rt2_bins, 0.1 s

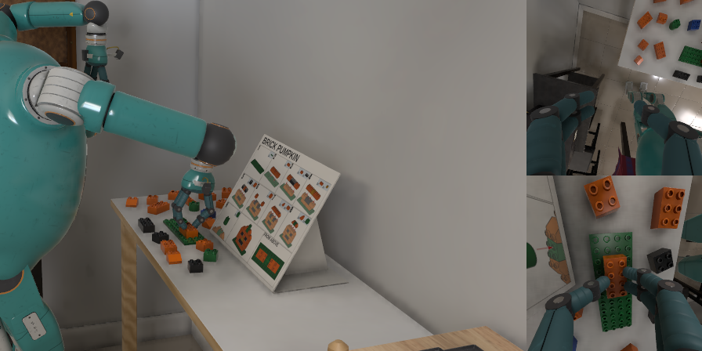R 412 -106 36, -18 4 -98, -96 20 18, 18, tips 0 -15 143, 12 20 147, -12 21 147. L 332 311 318, 0 1 -100, 0 -100 -1, 55, tips 0 37 146, 12 -36 147, -12 -36 147. Base. Camera -530 -1737 681, 56 78 -26, 82 -57 4

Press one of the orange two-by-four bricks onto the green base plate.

0 128 128 128 128 128 128 248 128 128 128 128 128 128 128 128 128 128 128 128 128 128 128 143 128 128 128 128 128 128 128 128 128 128 128 128
